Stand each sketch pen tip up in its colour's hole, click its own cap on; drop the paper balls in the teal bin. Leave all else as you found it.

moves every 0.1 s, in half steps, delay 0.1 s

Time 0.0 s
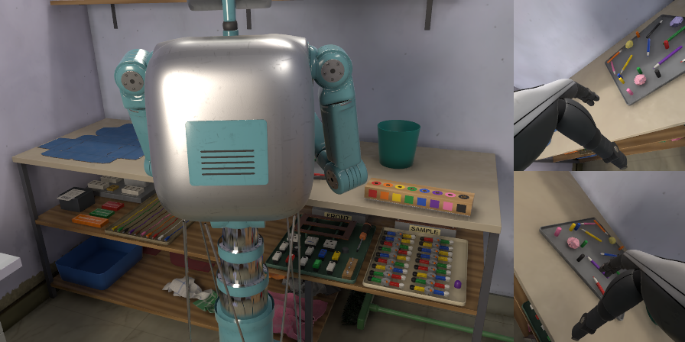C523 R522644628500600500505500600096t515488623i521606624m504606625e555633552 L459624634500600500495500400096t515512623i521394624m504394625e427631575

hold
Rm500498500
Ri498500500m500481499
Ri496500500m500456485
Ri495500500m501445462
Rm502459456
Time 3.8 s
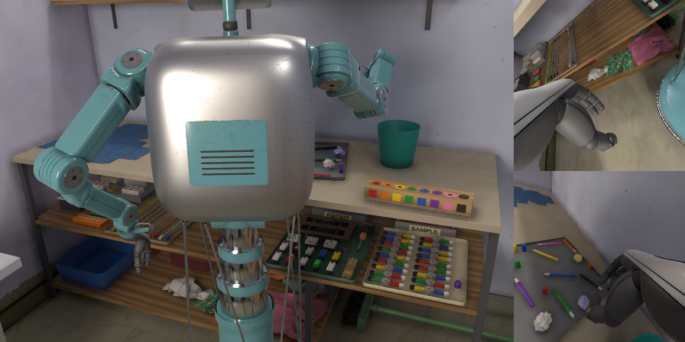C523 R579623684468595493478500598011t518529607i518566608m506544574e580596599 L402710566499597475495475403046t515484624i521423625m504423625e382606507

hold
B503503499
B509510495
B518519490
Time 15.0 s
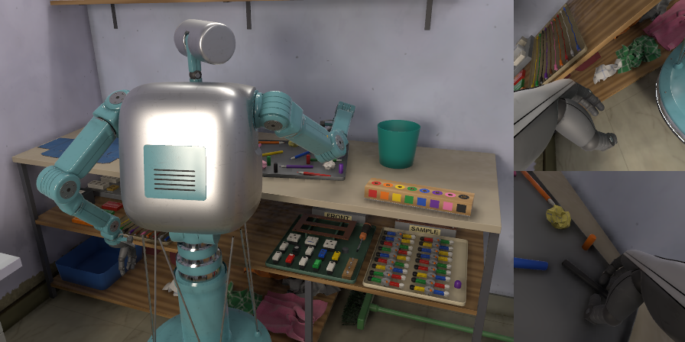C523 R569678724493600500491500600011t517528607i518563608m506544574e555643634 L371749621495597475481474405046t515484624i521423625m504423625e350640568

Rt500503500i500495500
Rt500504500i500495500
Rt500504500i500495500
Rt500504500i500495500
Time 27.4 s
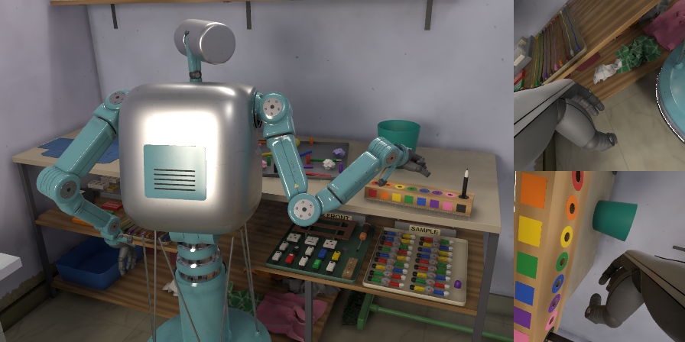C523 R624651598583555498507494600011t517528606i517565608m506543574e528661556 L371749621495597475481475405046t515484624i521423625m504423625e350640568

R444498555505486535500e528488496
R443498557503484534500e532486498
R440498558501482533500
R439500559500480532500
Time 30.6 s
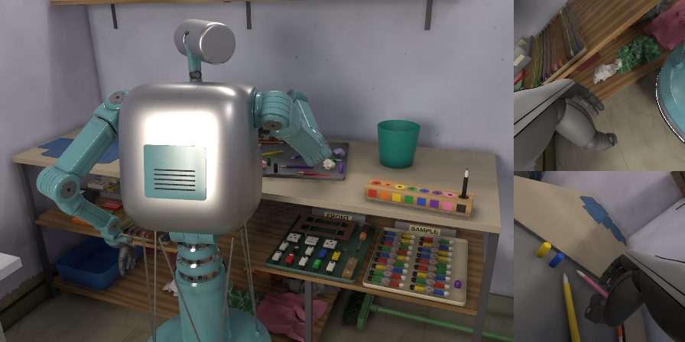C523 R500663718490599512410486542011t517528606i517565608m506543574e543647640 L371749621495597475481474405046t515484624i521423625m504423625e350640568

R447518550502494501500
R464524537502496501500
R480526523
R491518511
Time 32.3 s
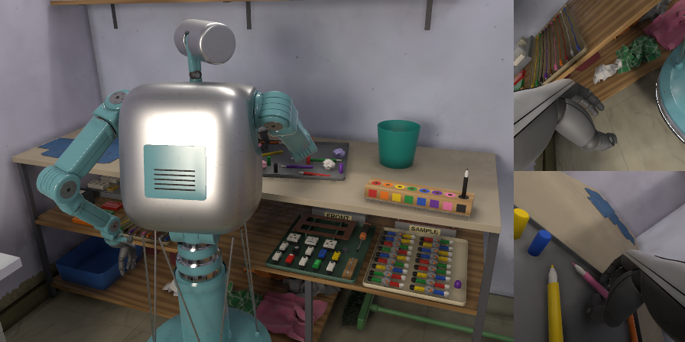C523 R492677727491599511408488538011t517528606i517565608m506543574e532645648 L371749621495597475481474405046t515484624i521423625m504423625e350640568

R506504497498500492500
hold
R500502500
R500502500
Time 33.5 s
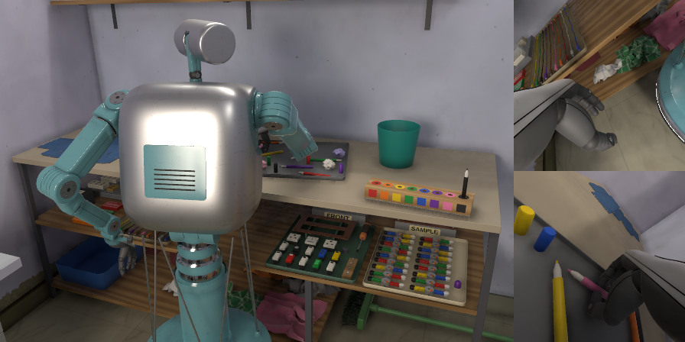C523 R494678727496599509408493538002t518534606i518557609m506543574e533645648 L371749621495597475481474405046t515484624i521423625m504423625e350640568

Rt501508495i502491494m500500497
Rt502512493i503486491
Ri502487492m500500497
Rt501513494i502486492m500500497
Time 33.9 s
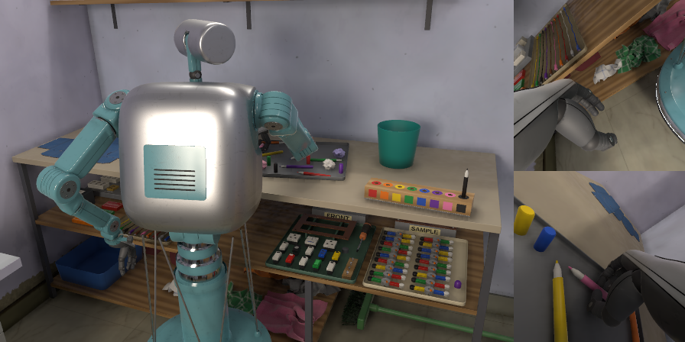C523 R494678727496599509408493538000t519535605i519556608m506543572e533645648 L371749621495597475481474405046t515484624i521423625m504423625e350640568

Rm500500497
Ri502486491m500500497
Rm500500497
R505490496498502499500
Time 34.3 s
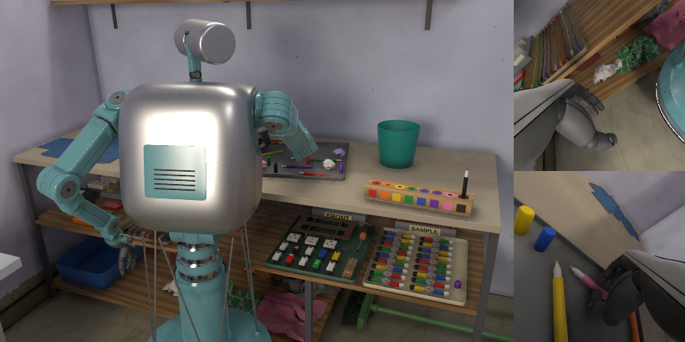C523 R494678727496599509408493538000t519535606i519556608m506543568e533645648 L371749621495597475481474405046t515484624i521423625m504423625e350640568

R515472490497504501500m500500497
R532464482495512501500
R551468469491522504500
R564474459487530506500m500501498
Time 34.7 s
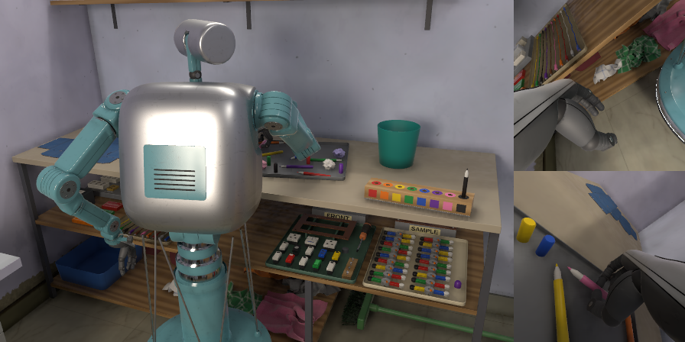C523 R497673724496600507410493542000t519535606i520556608m506543565e536644647 L371749621495597475481475405046t515484624i521423625m504423625e350640568

R570480456486532508500
R570482456485532510500
R569486457485534510500
R567488458486534508500
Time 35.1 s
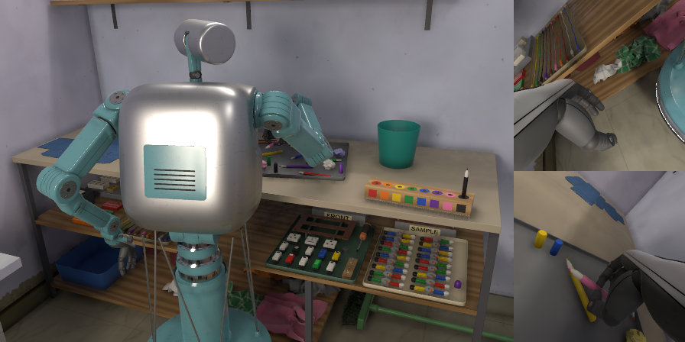C523 R513668714490599498424494565000t519535606i520556608m506544563e548648635 L371749621495597475481475405046t515484624i521423625m504423625e350640568

R564488459487532511500
R564488459488532512500
R564488459488534512500
R561490459490534513500
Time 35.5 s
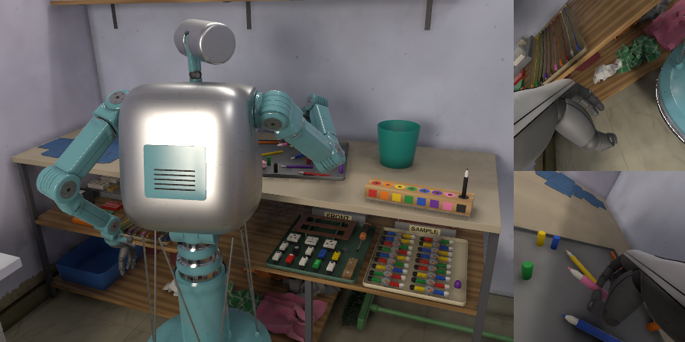C523 R525666706482598493441495580000t519535606i520556608m506544563e554649627 L371749621495597475481475405046t515484624i521423625m504423625e350640568

R559490458490532513500e521508449
R559490458492532514500
R559490458492532514500
R557492459494534515500
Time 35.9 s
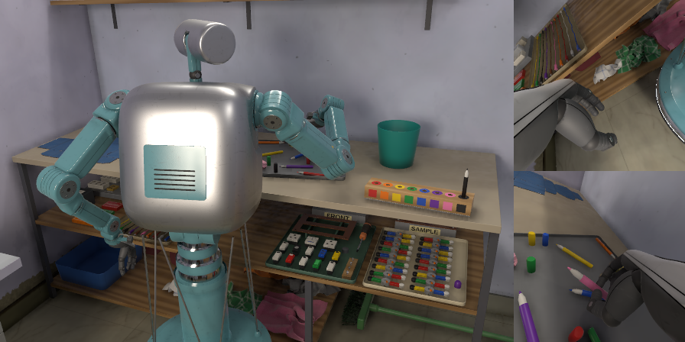C523 R538663696470595492463496593000t519535606i520556608m506544563e559650615 L371749621495597475481475405046t515484624i521423625m504423625e350640568

R555492458494534515500
R555492458496532514500
R555492458496532514500
R553492457498532515500
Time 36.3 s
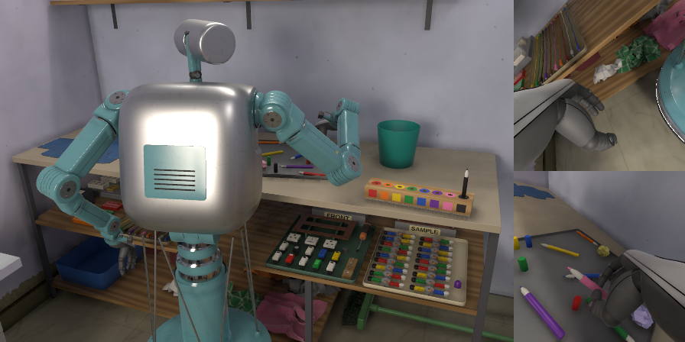C523 R550661687459591498488497599000t519535606i520556608m506544563e562651603 L371749621495597475481475405046t515484624i521423625m504423625e350640568

R553492457498534515500
R552492456498534515500e487514455
R549494457500532516500
R549494457502532515500
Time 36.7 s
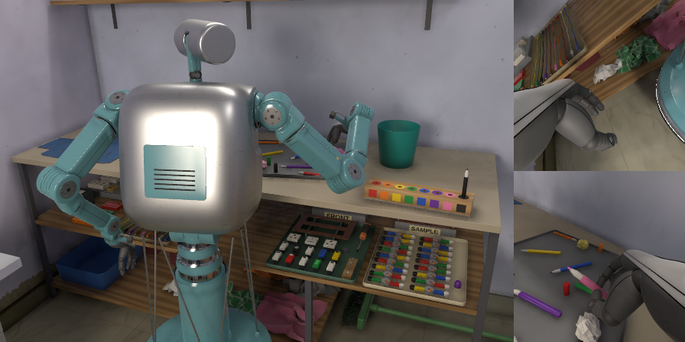C523 R561659678449586509514498599000t519535606i520556608m506544563e561653591 L371749621495597475481475405046t515484624i521423625m504423625e350640568

R550494455502532515500
R548494454502534515500
R547492456504534514500
R545492455505532515500
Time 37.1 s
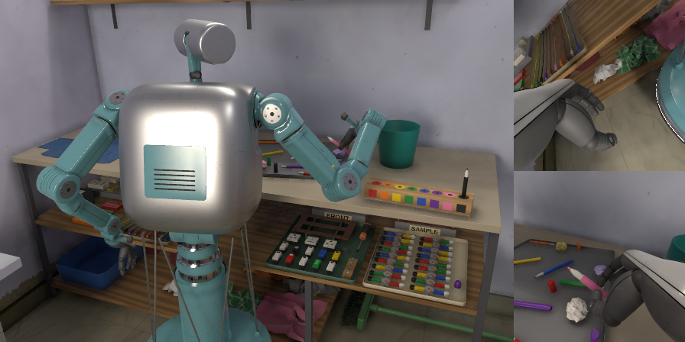C523 R571657669443579524538499593000t519535606i520556608m506544563e557656583 L371749621495597475481475405046t515484624i521423625m504423625e350640568

R546494453505532515500
R545494452506534513500
R543494451507534511500
R542494453509532512500
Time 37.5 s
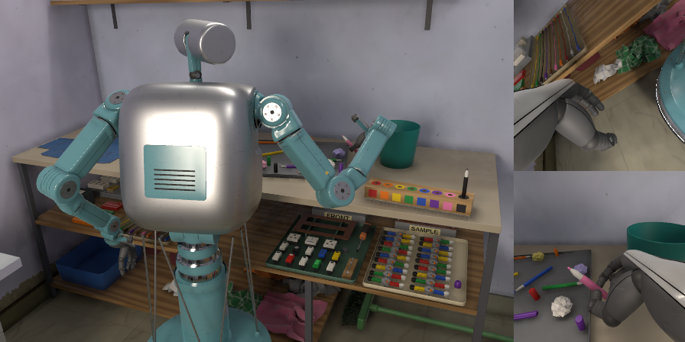C523 R582655658444570544562500578000t519535606i520556608m506544563e549660575 L371749621495597475481475405046t515484624i521423625m504423625e350640568

R542494453509532512500
R543494451510534511500
R541492450513534510500
R540492452513532510500
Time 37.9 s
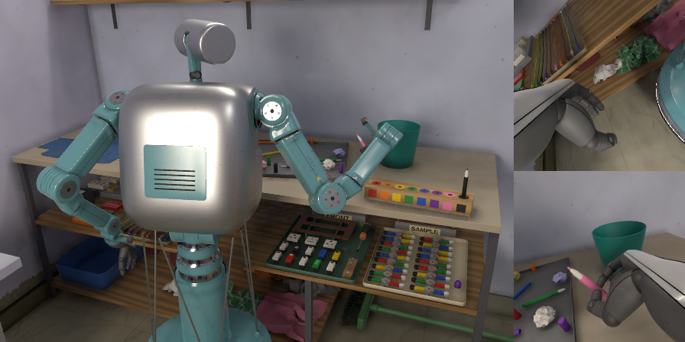C523 R591653650450562560578501563000t519535606i520556608m506544563e544662572 L371749621495597475481475405046t515484624i521423625m504423625e350640568

R538494451511532509500e470514499
R539494449511534509500
R539494449514534508500
R539494449515534506500
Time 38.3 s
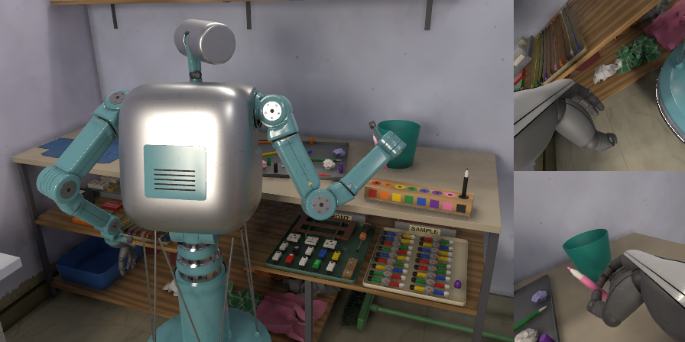C523 R600651639464553577591502542000t519535606i520556608m506544563e538665571 L371749621495597475481475405046t515484624i521423625m504423625e350640568

R538494448513534505500
R538492448514534504500
R538492448516534505500
R538494448517532503500
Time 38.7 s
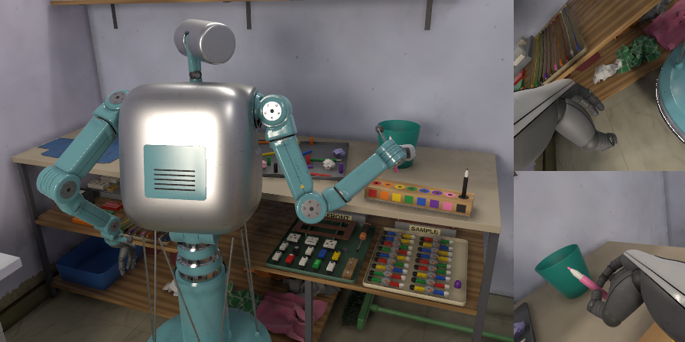C523 R609649628483543589598503518000t519535606i520556608m506544563e532667571 L371749621495597475481475405046t515484624i521423625m504423625e350640568

R539494446515532502500
R539494446513534501500
R539494446514534499500
R540494445515534498500
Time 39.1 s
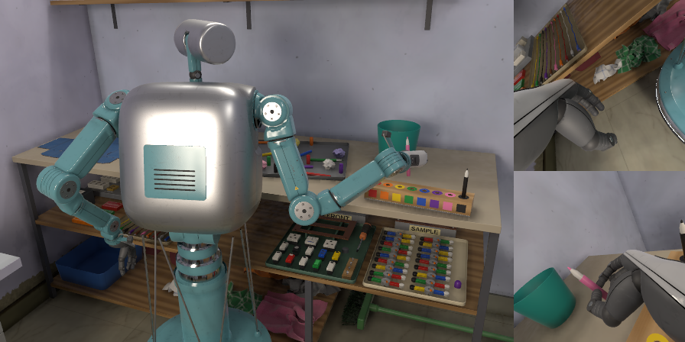C523 R618648617505532595600504493000t519535606i520556608m506544563e529669573 L371749621495597475481475405046t515484624i521423625m504423625e350640568

R541494443515534498500
R541494443515534498500
R542496441515534497500t501512494i502485490
R543496439515534495500e507504532
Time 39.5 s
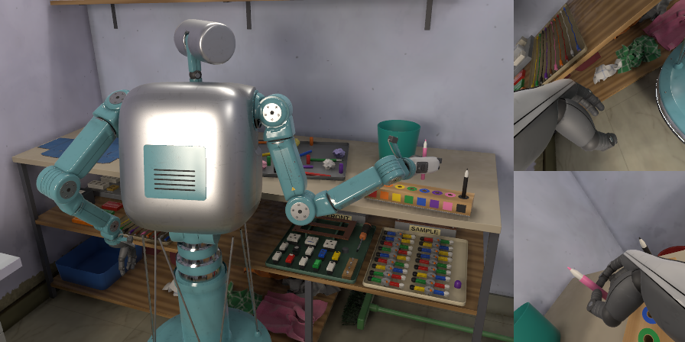C523 R628646604529520593595505469000t519535606i520556609m506544563e527670577 L371749621495597475481475405046t515484624i521423625m504423625e350640568

R543496439513534494500e512502535
R541498443512532495500
R537502450510528494500
R529510459508520495500
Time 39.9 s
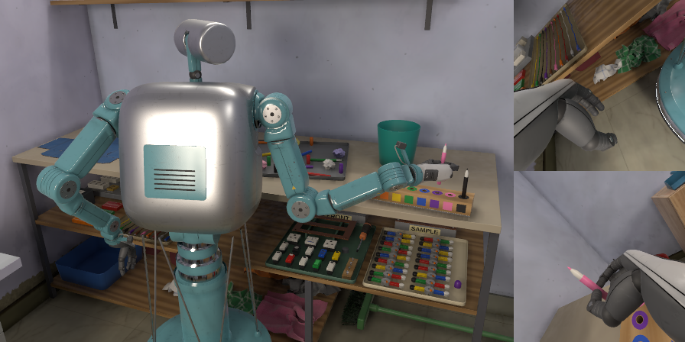C523 R638645591552510585585506448000t519535606i519556609m506544563e529671583 L371749621495597475481474405046t515484624i521423625m504423625e350640568

R521520473506514497500
R512520484504508498500
hold
R500502500500502500500
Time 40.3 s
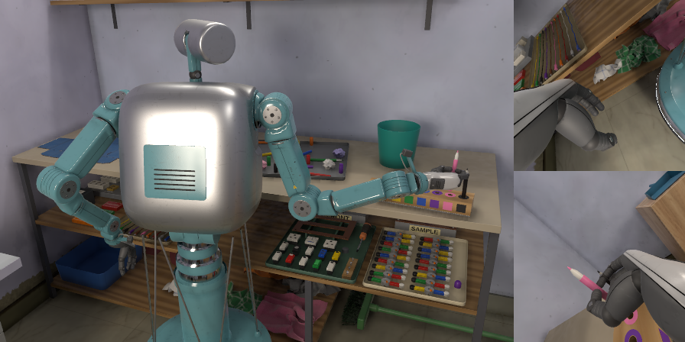C523 R643648584561504579579506439000t519535606i519556609m506544563e531670586 L371749621495597475481474405046t515484624i521423625m504423625e350640568

hold
hold
R498502499501500498500
R497508501504500493500
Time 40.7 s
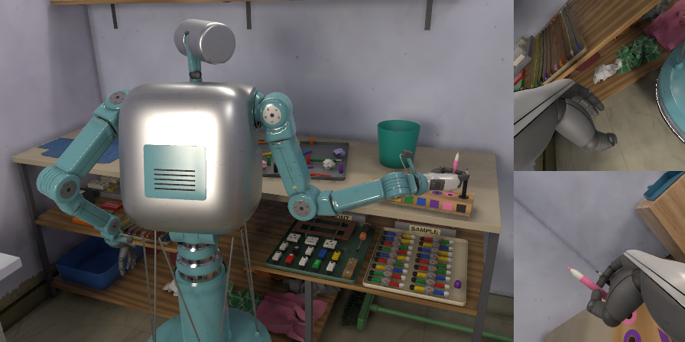C523 R643648584562504579578506438000t519535606i519556609m506544563e531671586 L371749621495597475481474405046t515484624i521423625m504423625e350640568

R496512502507500492500
R496510502
R497508501501500498500
R500506500
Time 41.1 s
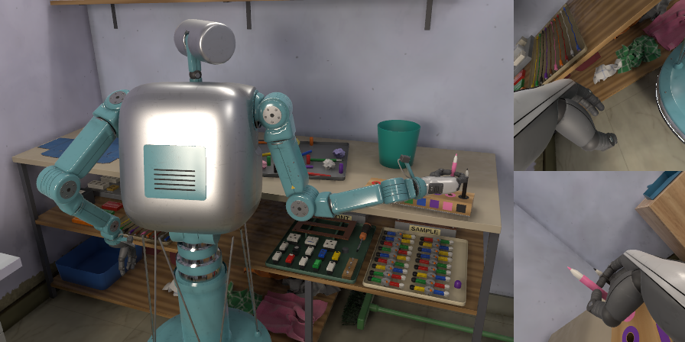C523 R642650584562499579579505438000t519535606i519556609m506544563e529671587 L371749621495597475481474405046t515484624i521423625m504423625e350640568

R500506500
R500506500
R500508500
R500500500
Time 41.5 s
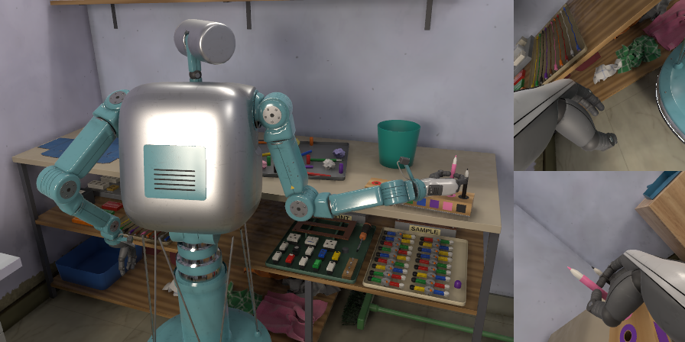C523 R642651584562499579579505438000t519535606i519556609m506544563e528671587 L371749621495597475481474405046t515484624i521423625m504423625e350640568

hold
hold
hold
hold
hold
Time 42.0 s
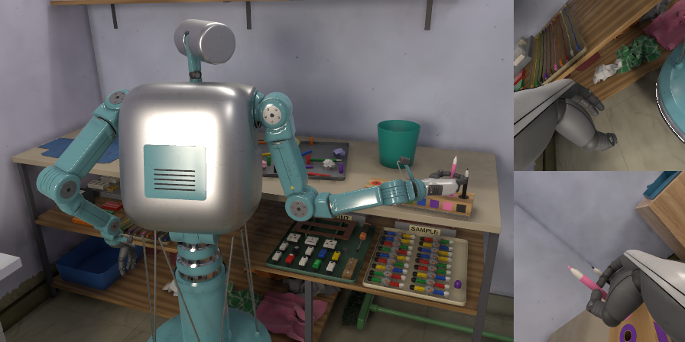C523 R642651584562499579579505438000t519535606i519556609m506544563e528671587 L371749621495597475481474405046t515484624i521423625m504423625e350640568

hold
R500496500
R500492500
R500492500
R500494500
hold
